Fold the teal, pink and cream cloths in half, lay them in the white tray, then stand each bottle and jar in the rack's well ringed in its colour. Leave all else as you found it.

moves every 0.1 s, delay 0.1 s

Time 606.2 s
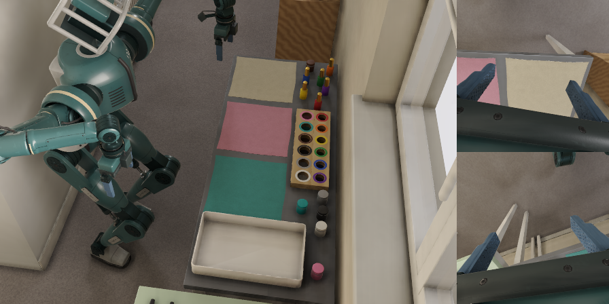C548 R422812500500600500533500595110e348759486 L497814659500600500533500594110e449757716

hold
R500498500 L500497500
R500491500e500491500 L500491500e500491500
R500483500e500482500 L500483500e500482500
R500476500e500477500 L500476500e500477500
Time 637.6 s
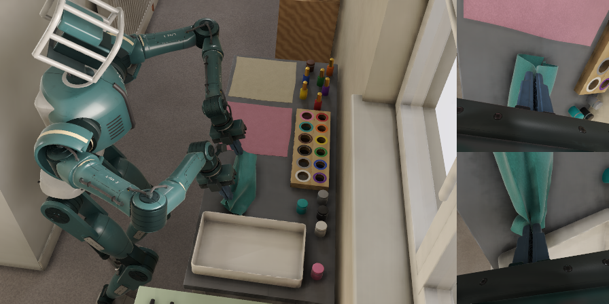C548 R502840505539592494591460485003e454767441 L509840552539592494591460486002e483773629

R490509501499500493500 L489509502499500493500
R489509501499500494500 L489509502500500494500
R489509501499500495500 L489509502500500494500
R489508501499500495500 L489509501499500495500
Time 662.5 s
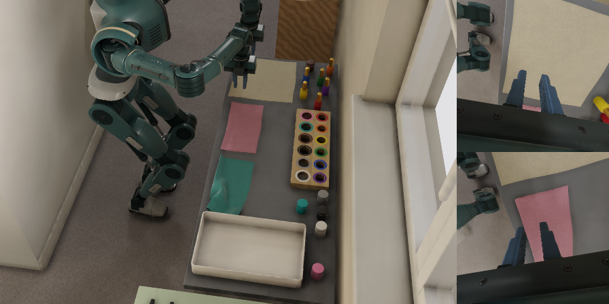C548 R513826624500600500599500484022e474763561 L521826671500600500599500484022e503768745

B500532500
B500529499
B500526499
B500523500
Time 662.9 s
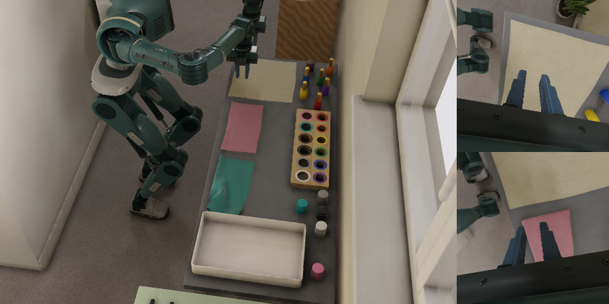C548 R515826637500600500599500484022e475763573 L523826684500600500599500484022e505768757

B500520500
B500515500
B500511500
B500506500
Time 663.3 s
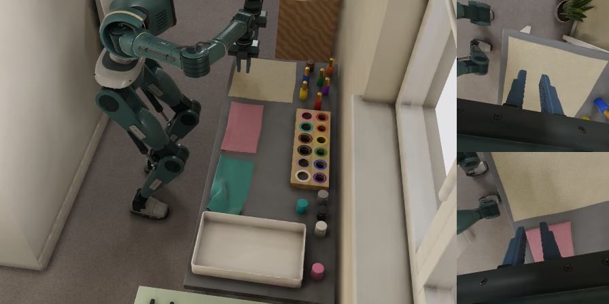C548 R516826644500600500599500484022e476763580 L524826691500600500599500484022e506768764

hold
hold
R503503499500500500522 L503503499500500500522
R507507499 L506507499
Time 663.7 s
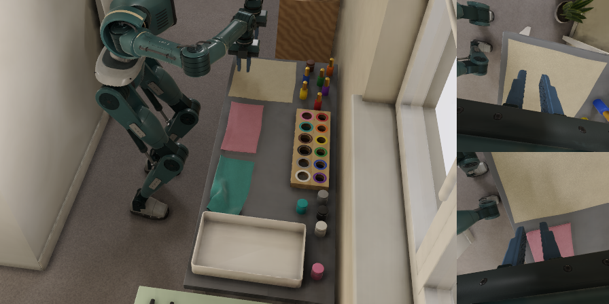C548 R516826644500600500599500484023e477763580 L524826691500600500599500484023e506768764

R512512498 L510512499
R515515497 L513515498
R517516497 L515516498
R517516498 L515516498
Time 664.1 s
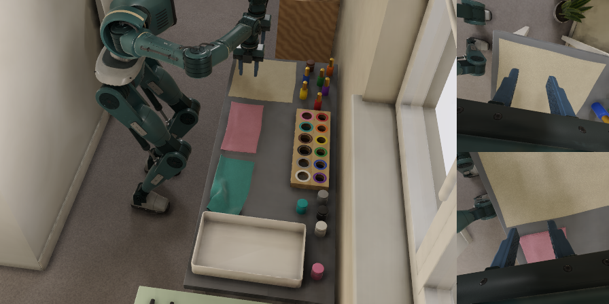C548 R522832643500600500599500484044e479766583 L529832690500600500599500484044e507772762

R517515498 L514516498
R516516498 L514516497
R516516497 L514516497501500500500
R515517497 L513517498
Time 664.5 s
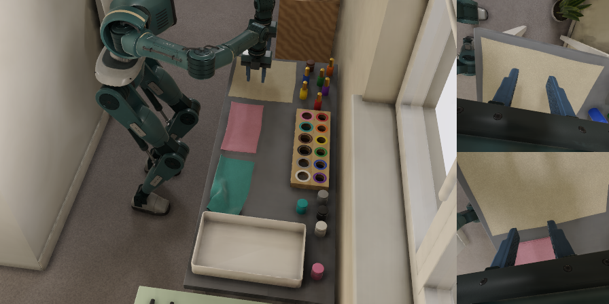C548 R529839642500600500599500484044e481770586 L535839689500600500599500484044e508775759

R513518497 L511518499
R511520498 L509520499
R507521499 L506520499
R503522500 L503520499
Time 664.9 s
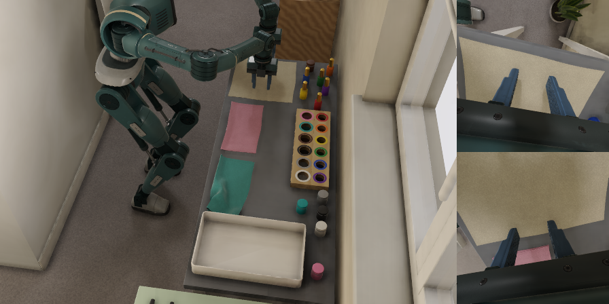C548 R534847641500600500599500484044e483775589 L539847688500600500599500484044e508780756

R501518500 L501517500e500504498
R500513500 L500513500
R500507500
L500502500
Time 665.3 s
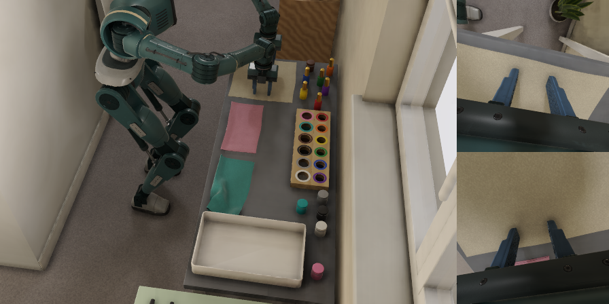C548 R534853641500600500599500484044e483778589 L539852688500600500599500484044e509781755

hold
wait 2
R500501500 L500501500
R500502500 L500502500
R500504500 L500504500
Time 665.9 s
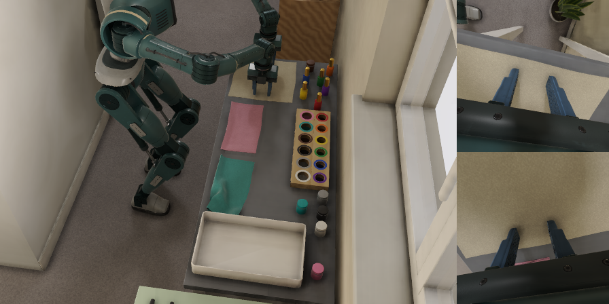C548 R534854641500600500599500484044e483778589 L539853688500600500599500484044e509782755

R500504500 L500504501
R500505500
hold
R500504500
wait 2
R500504500500500500490 L500504500500500500490
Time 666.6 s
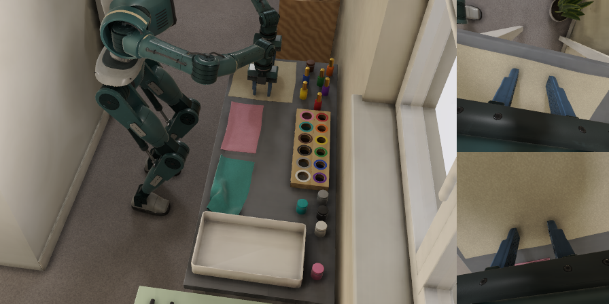C548 R534854641500600500599500484044e483779590 L539853688500600500599500484044e508782755

R500504500501500500490 L500504500500500500490
R501504500501500500490 L500504501500500500490
R501503500500500500490 L501504501500500500490
R501504500500500500490 L501504501500500500490
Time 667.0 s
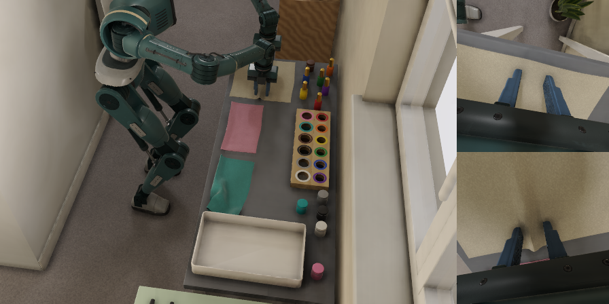C548 R534854641500600500599500484026e483779590 L539853688500600500599500484034e508782755

R500504499500500500490 L501504501500500500490
R500504499500500500490
R500504499500500500492 L501503501500500500490
R501504499500500500493 L500504501500500500490
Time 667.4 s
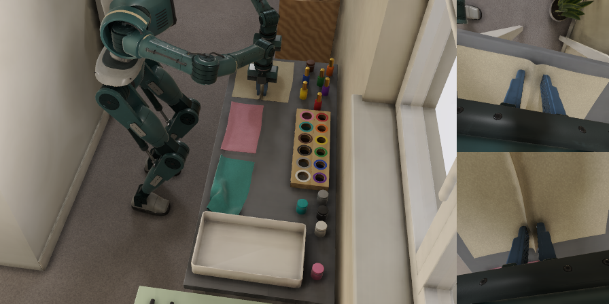C548 R534854641500600500599500484009e483779590 L539853688500600500599500484021e508782755

R501504499500500500495 L500504500500500500490
L500504500501500500492
L501504500501500500494
hold
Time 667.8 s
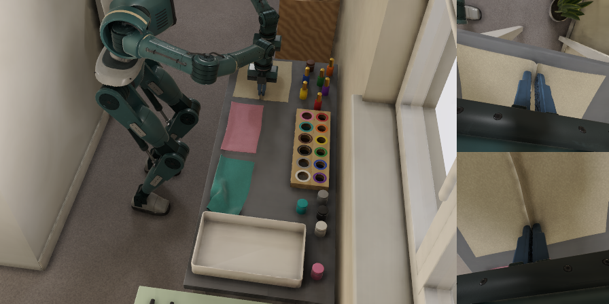C548 R534854641500600500599500484003e483779590 L539853688501600500599500484004e508782755

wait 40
R501505499
hold
R501504499
hold
L501505501
L501504501
hold
hold
hold
hold
hold
hold
hold
R502500499 L502499501
R503494499 L503494500
R504485499 L504486500499500500495
R504478499 L504479499
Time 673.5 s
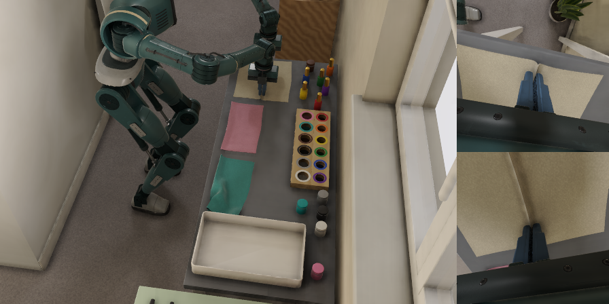C548 R535852641500600500599500484003e483777589 L540851688500600501599500484003e509781755

R505476499 L504476500
R505477499 L505477500
R505477499 L505477500500500501500
R505477499 L505477499
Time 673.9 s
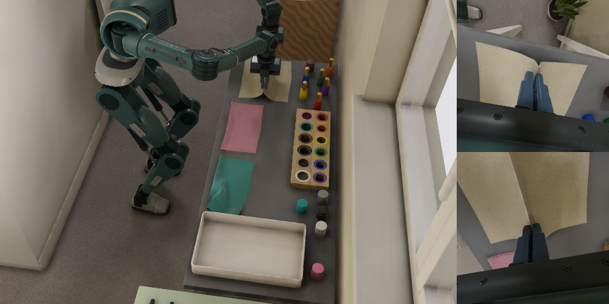C548 R537842641500600500599500484003e483773589 L542842688500600500599500484002e509776755

R505477499 L505477499
R504477499e500493501 L504478500e501486497
R505477499e501488503 L504477500
R505477500 L505478499
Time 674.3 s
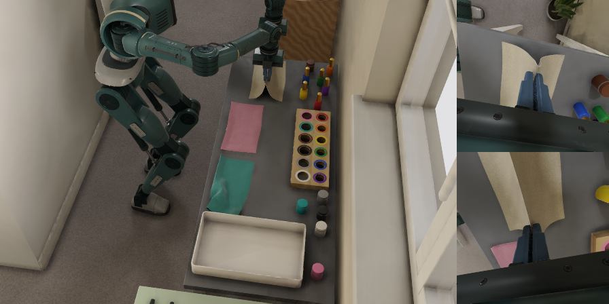C548 R539832641500600500599500484003e483768590 L544832688500600500599500484002e509771754

R505477499 L505478499
R504478499 L504478500
R503481499 L503481500
R502487500 L502487500
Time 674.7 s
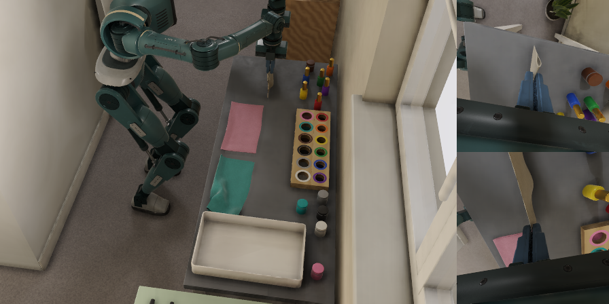C548 R541822640500600500599500484003e483764591 L546822688500600500599500484002e509767753

R502493500 L502494500
L501498500
hold
hold
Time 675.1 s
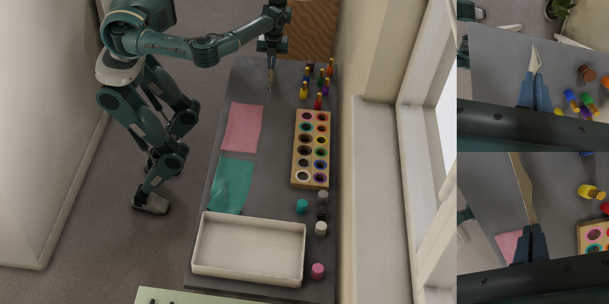C548 R541820640500600500599500484003e484763592 L547820688500600500599500484002e509766753

hold
hold
hold
hold
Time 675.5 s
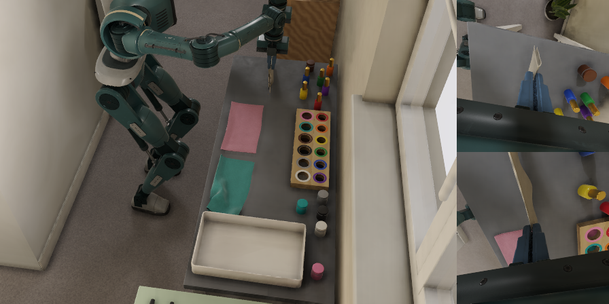C548 R541820640500600500599500484003e484763592 L547820688500600500599500484002e509766753

hold
hold
hold
R498503500499500498500 L499503501500500499500
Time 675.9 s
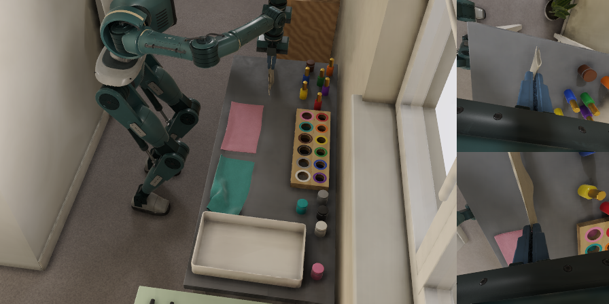C548 R541820640500600500599500484003e484763592 L546820688500600500599500484002e509766753

R496506500499500497500 L497506501500500498500
R494509501499500496500 L495510501500499496500
R493511501499501495500 L493512501499499495500
R492512501499501495500 L492512501499500495500
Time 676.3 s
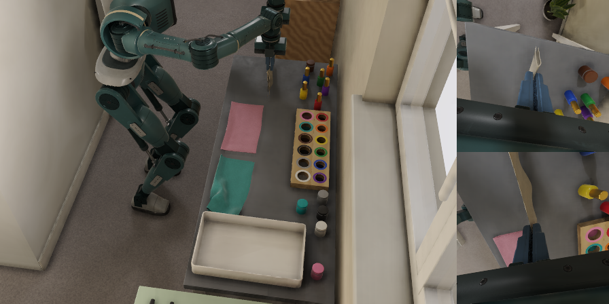C548 R540822641504600499599496484003e483763590 L545822688503600500599497484002e509767755

R491512501499500495500 L492511501499500494500
R491512501499500494500 L492512501499500493500
R491512501499500493500 L491512502499500493500
R491512501499500493500 L491511502499500494500
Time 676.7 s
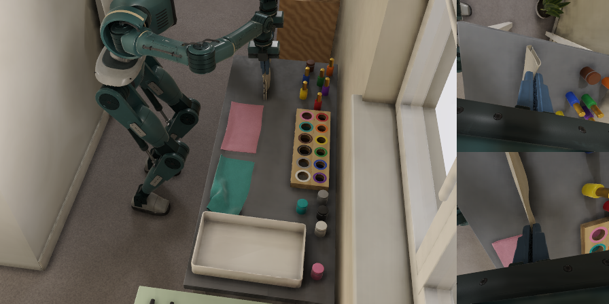C548 R536828641514599497598486484003e480765585 L541828688513599498598487485002e507770761

R491511502499500494500 L491510502499500494500
R490510501499500494500 L491511501499500494500
R490510501499500494500 L490511502499500493500
R490511501499500494500 L490510502500500493500
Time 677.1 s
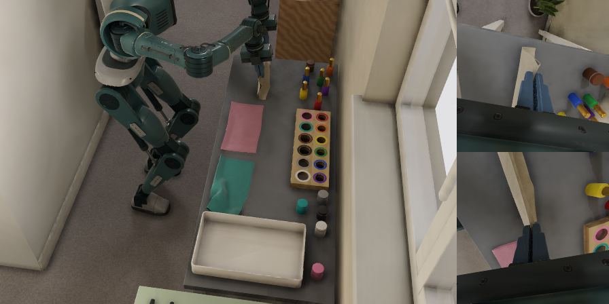C548 R532832642523597496596477484003e478766582 L537832689522597496596478485002e506771764

R490510502499500493500 L490510502500500493500
R490510502499500493500 L491511502499500494500
R490510502499500494500 L490510502499500494500
R490510501499500494500 L490510502499500493500
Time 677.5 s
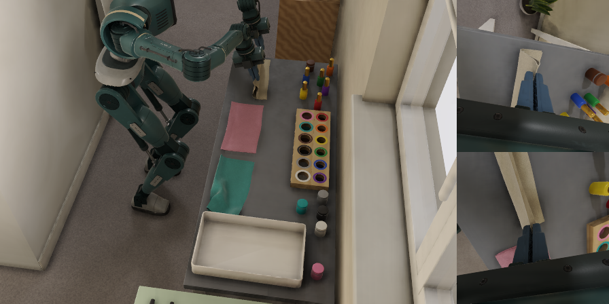C548 R528836642531595495594468484003e477768580 L533836690531595495594469485002e506773766

R490510501498500494500 L490510502499500493500e499501504
R489510501498500494500e500504500 L490509502499500494500e499502502
R489509501499500493500e499504499 L490509502500500494500
R489509501499500494500e499505498 L489510502500500494500
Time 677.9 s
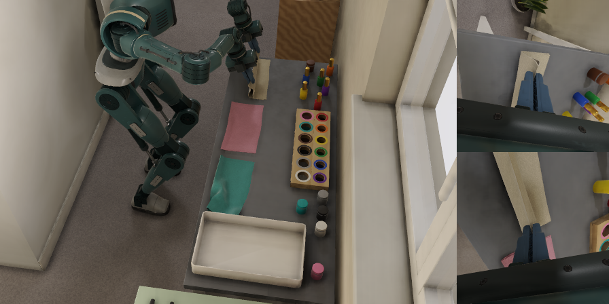C548 R523841643541591493590458485003e476770579 L529840690540591493590459486002e505775768

R489509501499500494500e500507500 L489509502499500494500
R489509502499500495500e501506501 L489508502499500494500
R489508502499500495500 L489509502500500494500
R488508502499500495500 L489509502500500495500
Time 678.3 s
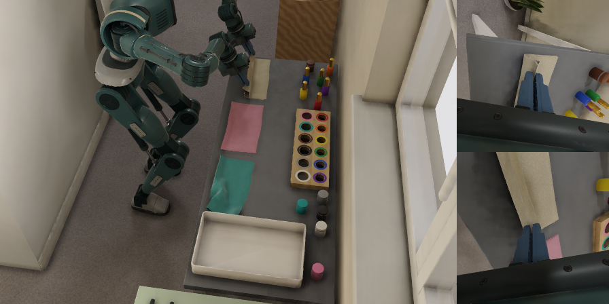C548 R518844644549587492586451486003e476773579 L524844691548587492586451487002e505778768

R488508501499500495500 L488508502499500495500
R488508502499500495500 L488508502499500495500
R489508502499501495500 L488508502500500495500
R491507501499501496500 L490507502500500496500
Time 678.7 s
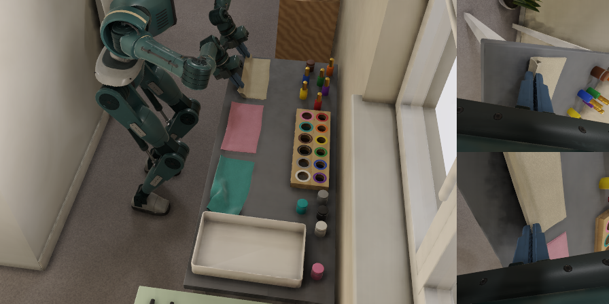C548 R513848645555583491582444487003e477777580 L519848692554583491582445487002e505782767

R493505500499500497500 L493504501500500497500
L497502501500500498500
hold
hold
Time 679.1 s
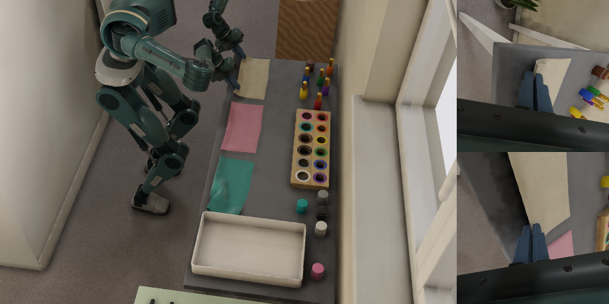C548 R511849645558581490580441487003e477778580 L516849692558581491580442488002e505784767

R500500500
R500500500500500500520 L500500500500500500520
hold
hold
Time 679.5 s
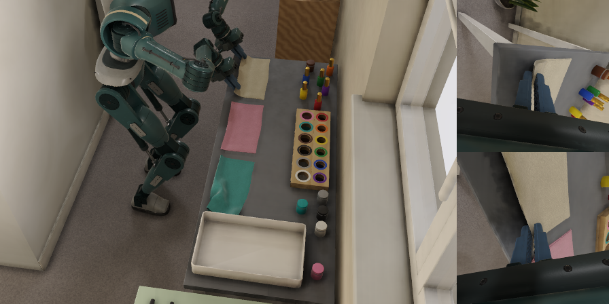C548 R511849645558581490580441487016e477778580 L516849692558581491580442488015e505784767

L500500500
hold
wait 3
R496497501 L496498501
R492494501501500501500 L492495501500500501500
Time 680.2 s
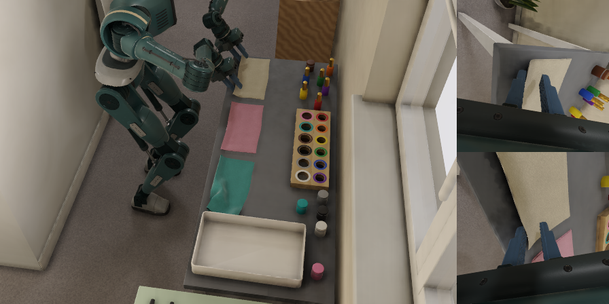C548 R510849645558581490580441487023e477778580 L516849693558581491580442488022e505784767

R488490502501500502500 L488490502500501502500
R486488502501500504500 L487487502501501503500
R489487502501500507500 L490487502501500507500
R495487501501500511500 L494487500502500511500
